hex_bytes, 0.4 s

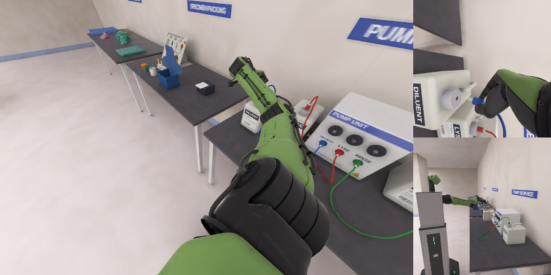R 304 374 672, 69 68 -23, 38 -8 92, 5, tips 17 32 124, 15 60 126, 6 45 63, -10 43 56. Base. Head -50 48. Camera 640, 0 74 67, 100 0 0

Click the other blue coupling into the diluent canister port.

7DC81486E82276075DFFF7F47FC7FE80080E802800800800800800800800800800800800
